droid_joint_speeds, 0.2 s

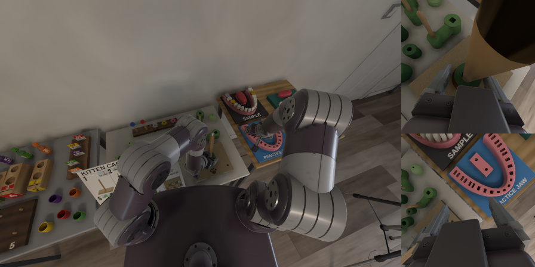R joints 20 -8 64 98 -34 0 34, 411 -321 235, 40 -15 -90, -35 -94 0, 94. L joints -42 47 47 94 2 -52 -1, 379 -88 76, 53 -44 -73, -65 -76 -2, 78. Torso joints 745. Base. Head -4 57. Camera 12 -7 888, 55 -4 -84, -7 -100 0

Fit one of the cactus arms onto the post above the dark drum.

[-0.25, -0.18, 0.62, -0.61, 0.08, 0.20, 0.14, 0.00, -0.01, -0.30, 0.11, 0.32, 0.01, -0.13, 0.01, 0.17, 0.000, 0.000, 0.000, 0.00, 0.00, 0.00]
